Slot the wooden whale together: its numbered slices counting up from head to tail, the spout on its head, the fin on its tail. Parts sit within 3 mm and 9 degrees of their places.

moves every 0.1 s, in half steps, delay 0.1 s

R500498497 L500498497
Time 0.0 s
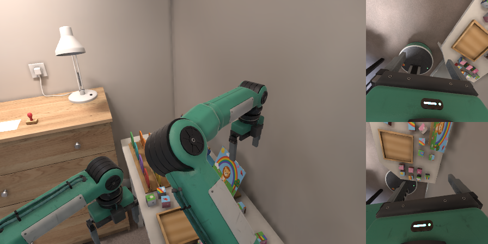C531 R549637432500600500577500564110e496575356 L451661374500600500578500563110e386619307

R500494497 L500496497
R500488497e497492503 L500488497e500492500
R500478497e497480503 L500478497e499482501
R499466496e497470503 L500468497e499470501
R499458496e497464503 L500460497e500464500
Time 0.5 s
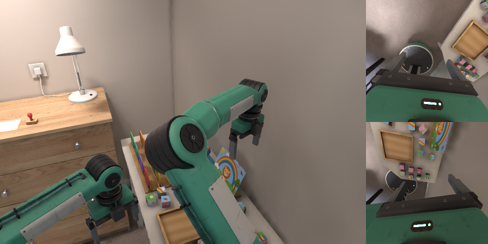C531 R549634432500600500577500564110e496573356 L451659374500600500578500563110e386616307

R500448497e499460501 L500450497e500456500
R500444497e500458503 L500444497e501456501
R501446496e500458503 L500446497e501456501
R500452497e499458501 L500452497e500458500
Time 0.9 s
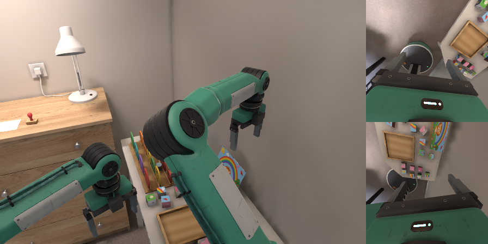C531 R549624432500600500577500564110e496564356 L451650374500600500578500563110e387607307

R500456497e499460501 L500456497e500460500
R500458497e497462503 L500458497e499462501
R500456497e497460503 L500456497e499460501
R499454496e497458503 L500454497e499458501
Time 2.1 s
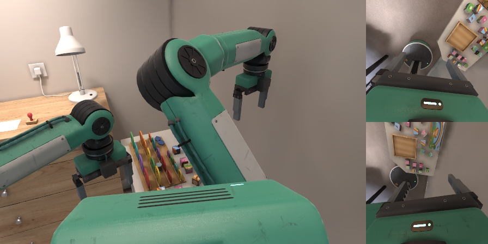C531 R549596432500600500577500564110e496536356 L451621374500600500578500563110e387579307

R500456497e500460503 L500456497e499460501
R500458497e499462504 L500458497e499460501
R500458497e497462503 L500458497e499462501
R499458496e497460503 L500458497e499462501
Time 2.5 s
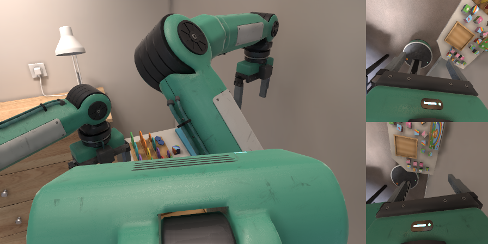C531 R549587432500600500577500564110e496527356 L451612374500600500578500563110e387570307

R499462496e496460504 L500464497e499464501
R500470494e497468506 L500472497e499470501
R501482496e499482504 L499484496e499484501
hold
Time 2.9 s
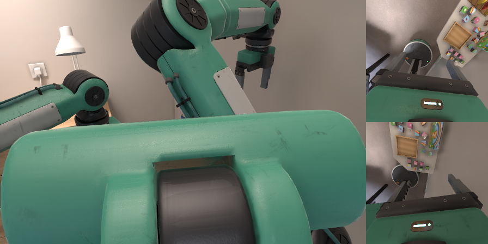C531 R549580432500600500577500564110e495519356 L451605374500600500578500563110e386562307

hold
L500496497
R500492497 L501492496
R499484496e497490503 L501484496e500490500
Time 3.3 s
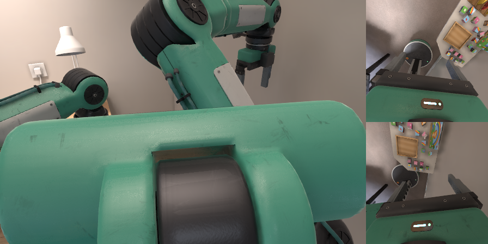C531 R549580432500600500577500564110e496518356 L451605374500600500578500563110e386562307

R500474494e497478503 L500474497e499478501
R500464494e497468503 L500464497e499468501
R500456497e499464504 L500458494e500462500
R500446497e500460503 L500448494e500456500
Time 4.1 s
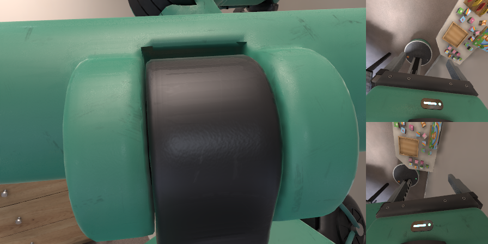C531 R549563432500600500577500564110e496502356 L451588374500600500578500563110e387545307

R500456497e499462504 L500458497e500462500
R501454496e499460504 L500456497e499462501
R501454496e499458504 L500454497e499460501
R499452496e497458503 L499452496e500456500
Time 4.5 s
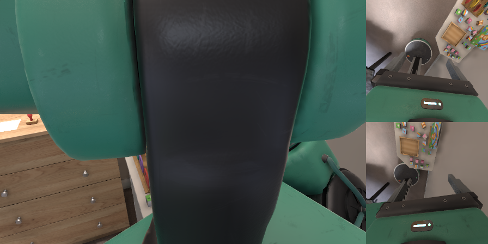C531 R549555432500600500577500564110e496495356 L451581374500600500578500563110e387539307

R499454496e497460503 L500456494e500458500
R499454496e499460504 L500456494e500460500
R500458497e499460504 L500458497e499462501
R500456497e499460504 L500456497e500460503
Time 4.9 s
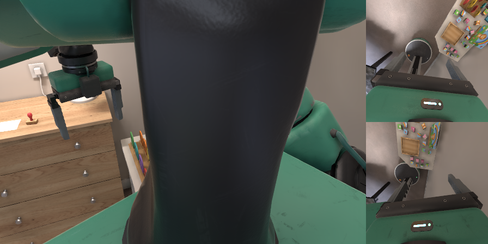C531 R549545432500600500577500564110e496484356 L451570374500600500578500563110e387527307

R501456496e499460504 L500456497e500460503
R500452494e497460503 L500452497e500458500
R500456494e497460503 L500456494e499460501
R499454496e497460503 L500454494e499460501
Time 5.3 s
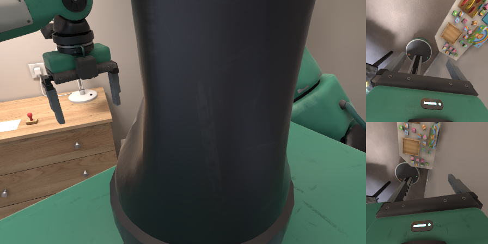C531 R549537432500600500577500564110e496477356 L451562374500600500578500563110e387520307

R499454496e499460504 L499454496e499460501
R499454496e499460504 L500456497e501460501
R501456496e499460504 L500458497e499460501
R501462496e497460506 L501464496e499462501
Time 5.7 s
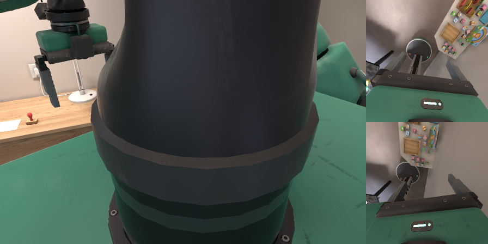C531 R549528432500600500577500564110e496468356 L451553374500600500578500563110e387511307

R501474496e497468506 L500474494e499472501
R499484496e497484506 L499486496e499486501
R499492496 L499494496
hold
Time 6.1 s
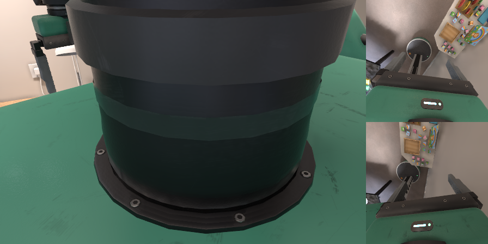C531 R549523432500600500577500564110e496461356 L451548374500600500578500563110e386505307

hold
hold
hold
B502502498
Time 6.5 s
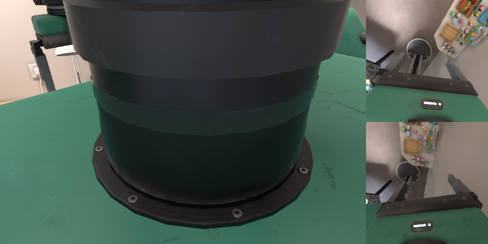C531 R549523432500600500577500564110e495461356 L451548374500600500578500563110e386505307

B507508489
B515518476
B523529463
B531537453
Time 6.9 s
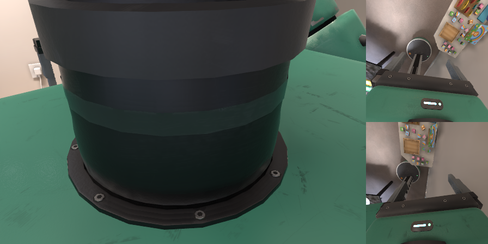C531 R552523430499600500580500560110e494461357 L451547376500600500580500559110e383505311

B537543445
L494498497 B541547439
B543549435
B543549436
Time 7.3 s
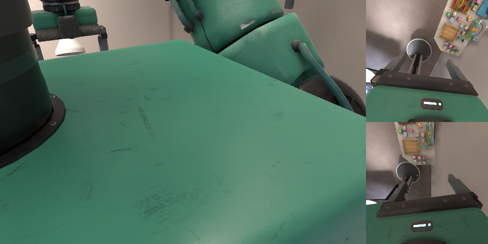C531 R552522422500600500589500546110e485461359 L444548386501600500589499546110e369505331

B540546439
B535541445
B530535454
B522527466
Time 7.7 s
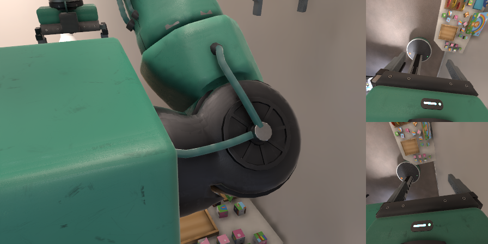C531 R555522414500600500595500530110e478461363 L442548397500600500596500530110e358505356

B514517479
B506507491
B503503495
B504505491
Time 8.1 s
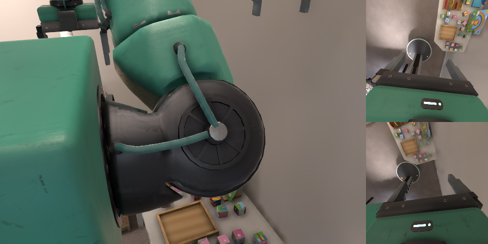C531 R554522412500600500597500525110e475461365 L441548400501600500597499524110e355504367

B509510484
B514515477
B518519471
B521522465
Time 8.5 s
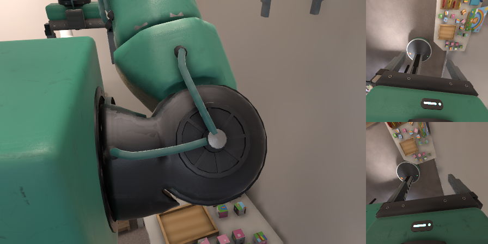C531 R558523408499600500598500520110e474461367 L444547403500600500598500519110e354505373

B525526459
B528529453
B531532447
B534535442
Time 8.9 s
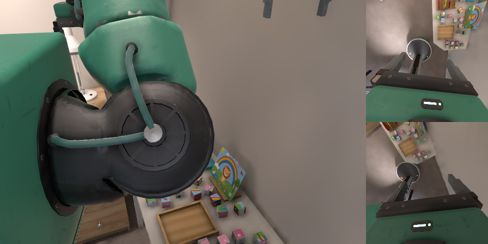C531 R559522402500600500600500507110e472461371 L445548411500600500600500507110e354505391

B538538437
B541541433
B544543428
B546545425
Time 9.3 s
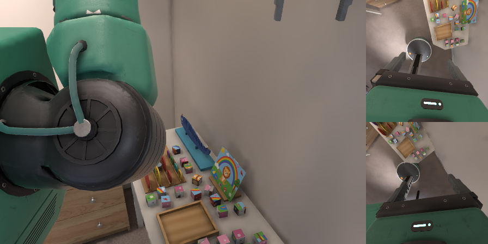C531 R562522391500600500599500489110e470461376 L452547421500600500599500488110e358505418

B549547421
B550549419
B552550416
B553551414
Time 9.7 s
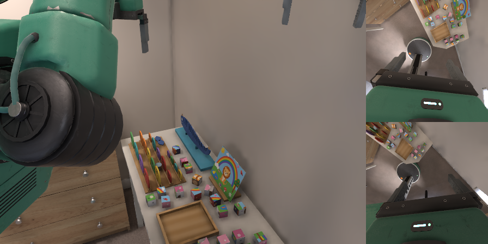C531 R562522378500600500594500466110e469461384 L462548433500600500594500465110e369505450

B554552413
B554552412
B554552412
B554552412
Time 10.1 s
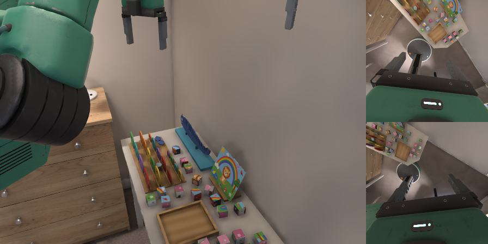C531 R558522364500600500582500443110e470461393 L475547442500600500582500443110e390505482

B554552412
B554552413
B553551415
B552550417
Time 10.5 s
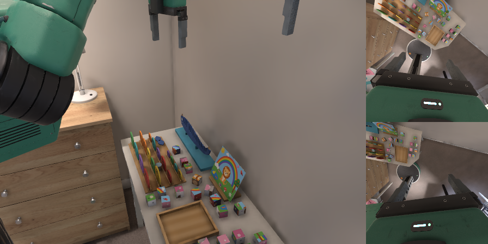C531 R551522350500600500565500424110e474461401 L491547447500600500565500424110e419505508

B549548420
B547546423
B545544427
B543542430
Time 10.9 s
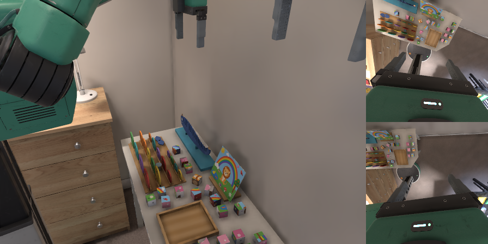C531 R542522341500600500546500411110e479461408 L506548449500600500545500411110e450505525

B540540434
B537537439
B533534444
B530531449
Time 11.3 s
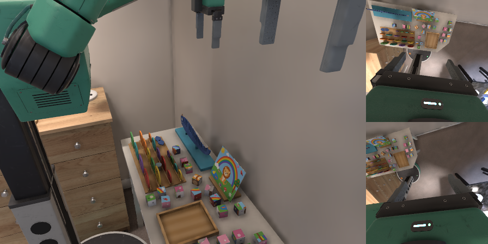C531 R534522335500600500528500404110e484461413 L518548448500600500528500404110e479505533

B527528455
B523524461
B519520467
B516516474
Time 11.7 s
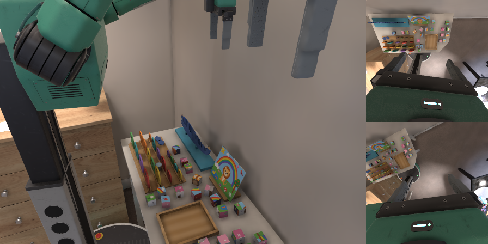C531 R526522331500600500515500401110e488461416 L527548445500600500514500401110e502504535

B512513480
B508509486
B504505493
hold
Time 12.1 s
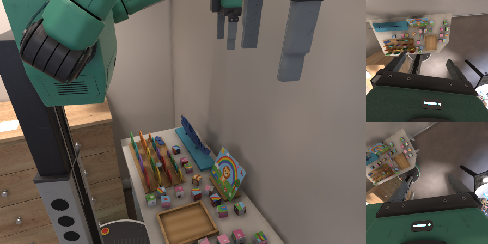C531 R524522330500600500511500401110e490461416 L529548444500600500510500401110e508504535

hold
hold
hold
hold
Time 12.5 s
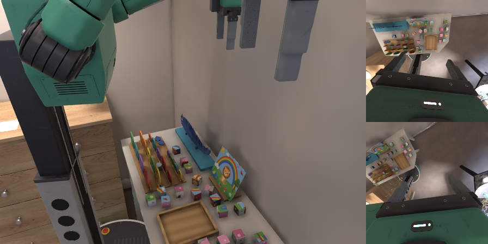C531 R524522330500600500511500401110e490461417 L529547444500600500510500401110e509504535

hold
hold
hold
hold
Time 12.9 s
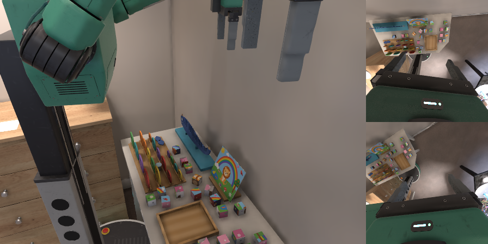C531 R524523330500600500511500401110e490461417 L529548444500600500510500401110e509505535

L490506507500502500500
R497498503 L486516514500506500493
L478534526500514500500
L469548537500520500493
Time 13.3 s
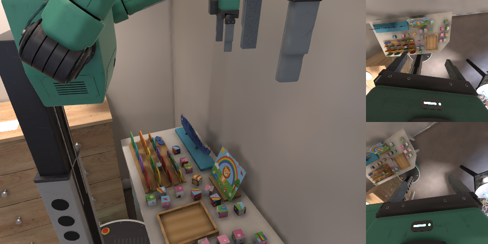C531 R524523330500600500511500401110e490461417 L528550445500600500507500400103e509506536

L457564547500526500500
L448576556500530500492
L445582558500532500500
L444582557500534500492e491548561
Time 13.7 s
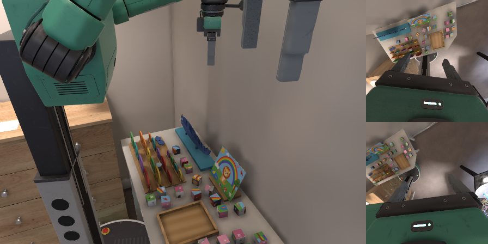C531 R524523330500600500511500401110e490461417 L519565455500600500487500401088e509514547

L444584557500534500500e486546562
L444584557500534500492
L447584557501532501500
L445582558501532501492
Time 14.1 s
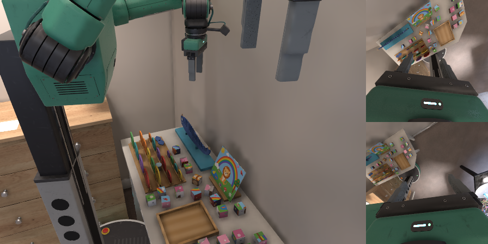C531 R524522330500600500511500401110e490461417 L508582467501600500463500407072e506524559

L445582558500534500500
L444584557500534500492
L445584556500534500500
L445582556501532501493e468544553
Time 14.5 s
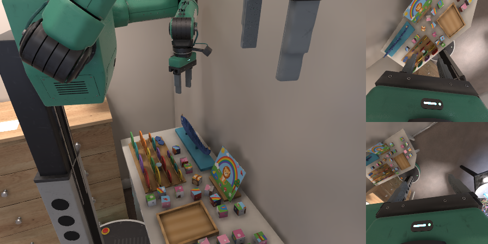C531 R524522330500600500511500401110e490461417 L497601479500600500442500419056e502535571

L445582556501532501500e467538548
L447584557500532500492
L447584557500534500500
L445582556500534500492
